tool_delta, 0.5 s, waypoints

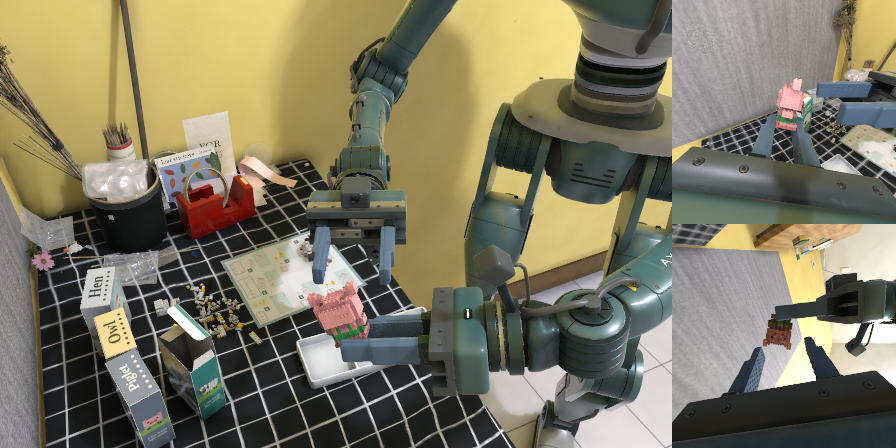R 17 411 423, -9 -9 -99, 99 -8 -9, 56. L 21 442 358, -97 21 13, 19 28 94, 24. Camera 665, 0 64 77, 100 0 0

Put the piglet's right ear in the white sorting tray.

R475498513467547451500 L500500500500500500476
